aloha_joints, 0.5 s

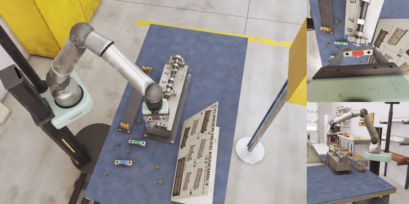R joints 32 31 -36 92 19 63 51, 326 -460 219, 0 -1 -100, 83 -56 0, 88. Torso joints 575. Base. Camera 64 -971 1347, 23 46 -86, 83 -55 -7
[0.566, 0.542, -0.626, 1.598, 0.340, 1.108, 0.889, 0.80, 0.575, 0.000, 0.000, 0.000]

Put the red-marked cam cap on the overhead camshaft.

[0.320, 0.515, -0.631, 1.600, 0.319, 1.129, 1.222, 0.71, 0.575, 0.000, 0.000, 0.000]
